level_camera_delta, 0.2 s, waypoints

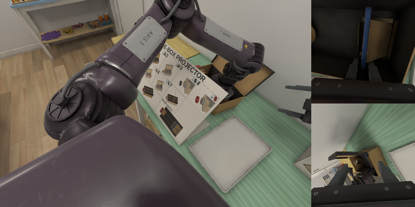R 460 371 284, -14 64 76, -11 75 -65, 72. L 278 532 421, -7 98 17, 34 18 -92, 23. Base. Head 54 54. Camera 1346, 0 81 59, 100 0 0

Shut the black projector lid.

R501498512501514516464 L502474496500500500500 B500500500 E500500
